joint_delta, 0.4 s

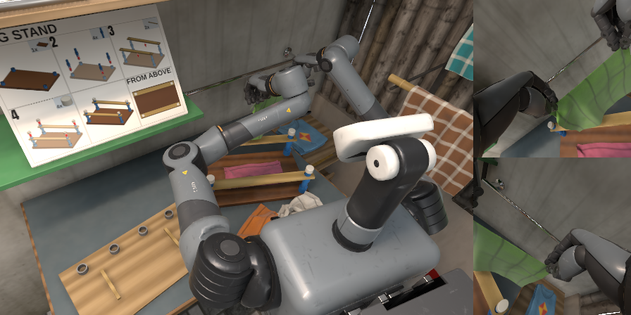R joints 48 50 -15 95 55 -79 13, 690 -276 1141, 18 5 -98, 94 28 19, 0, tips 15 38 122, 24 48 124, 6 50 124, -13 48 121. L joints 80 18 -59 91 29 -102 83, 617 -94 1139, 24 4 -97, -95 -18 -25, 0, tips 17 -47 123, 25 -59 124, 6 -54 125, -13 -51 121. Torso joints 655. Base. Camera -138 311 1730, 64 -29 -71, -36 -93 7

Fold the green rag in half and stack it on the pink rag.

R496502503508500498503500t506527488i499483492m500492496r500500500 L500501499507498496502501t504474486i498514495m500510496r500500500 B482500499
